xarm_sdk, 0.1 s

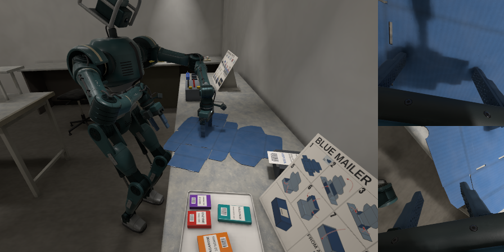R 308 -93 71, 43 10 -90, 90 -8 42, 62. L 500 42 20, 1 0 -100, 1 -100 0, 110. Base. Camera 794 -857 551, -36 81 -47, 92 39 -4
right.set_servo_cartesian([308.4, -92.8, 70.6, 155.0, -6.9, 88.2])
right.set_gripper_position(477)
left.set_servo_cartesian([500.1, 42.0, 20.2, -179.8, -0.5, 0.7])
left.set_gripper_position(850)
base.move(0.0, 0.0, 0.0)

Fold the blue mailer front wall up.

right.set_servo_cartesian([303.6, -84.8, 28.4, 152.1, -5.9, 91.5])
right.set_gripper_position(167)
left.set_servo_cartesian([500.1, 42.0, 11.2, -179.9, -0.5, 0.7])
